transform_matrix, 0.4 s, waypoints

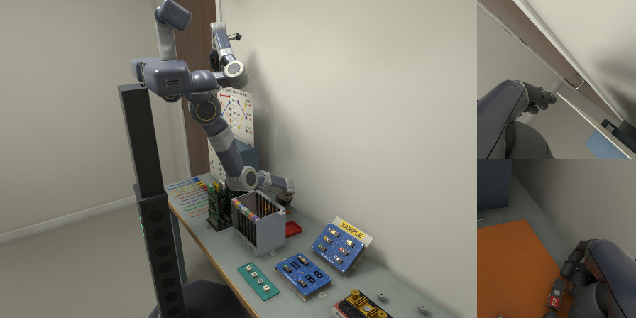R 477 -35 5, -19 24 -95, 73 68 3, 29, tips 17 17 107, 16 77 107, 6 44 74, -10 41 66, -21 39 60. L 390 382 645, 0 0 -100, -25 -97 0, 96, tips 15 12 123, 21 -106 124, 4 -106 125, -13 -107 122, -28 -104 102. Base. Camera -237 -1166 846, 38 84 -39, 90 -43 -5
right matrix: -0.656 0.731 -0.189 0.477 0.690 0.682 0.243 -0.035 0.306 0.029 -0.952 0.005; gripper: 0.029; thumb: 0.017 0.017 0.107; index: 0.016 0.077 0.107; middle: 0.006 0.044 0.074; ring: -0.010 0.041 0.066; little: -0.021 0.039 0.060
left matrix: 0.968 -0.250 0.001 0.390 -0.250 -0.968 0.001 0.382 0.000 -0.001 -1.000 0.645; gripper: 0.096; thumb: 0.015 0.012 0.123; index: 0.021 -0.106 0.124; middle: 0.004 -0.106 0.125; ring: -0.013 -0.107 0.122; little: -0.028 -0.104 0.102
base: 0.000 0.000 0.000

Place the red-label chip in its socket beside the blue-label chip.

right matrix: -0.657 0.730 -0.189 0.475 0.689 0.683 0.243 -0.035 0.306 0.029 -0.951 0.002; gripper: 0.020; thumb: 0.017 0.023 0.107; index: 0.017 0.072 0.107; middle: 0.006 0.044 0.073; little: -0.022 0.039 0.059
left matrix: 0.968 -0.250 -0.001 0.392 -0.250 -0.968 0.001 0.382 -0.001 -0.001 -1.000 0.645
